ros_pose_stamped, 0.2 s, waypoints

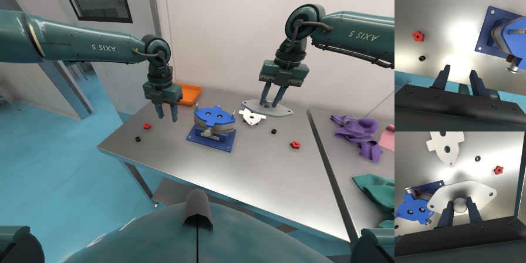R 499 -242 194, 0 1 -100, -36 -93 -1, 29. L 487 106 141, 0 1 -100, -35 -94 -1, 46. Base. Head 0 45. Camera 111 0 437, 71 0 -70, 0 -100 0
right_pose: {position: {x: 0.4989, y: -0.2421, z: 0.1938}, orientation: {x: -0.983, y: 0.181, z: 0.003, w: 0.005}}
right_gripper: {position: 0.0292}
left_pose: {position: {x: 0.4871, y: 0.1064, z: 0.1405}, orientation: {x: -0.984, y: 0.180, z: 0.001, w: 0.004}}
left_gripper: {position: 0.0458}
base: {forward: 0.0000, left: 0.0000, turn_left: 0.000}
head: {pan: 0.001, tilt: 0.780}

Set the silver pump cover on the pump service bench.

right_pose: {position: {x: 0.4889, y: -0.2821, z: 0.1238}, orientation: {x: -0.983, y: 0.186, z: -0.001, w: 0.001}}
right_gripper: {position: 0.0000}
left_pose: {position: {x: 0.4772, y: 0.0164, z: 0.1805}, orientation: {x: -0.984, y: 0.180, z: 0.000, w: 0.002}}
base: {forward: -0.0003, left: 0.0002, turn_left: 0.000}
head: {pan: -0.002, tilt: 0.774}
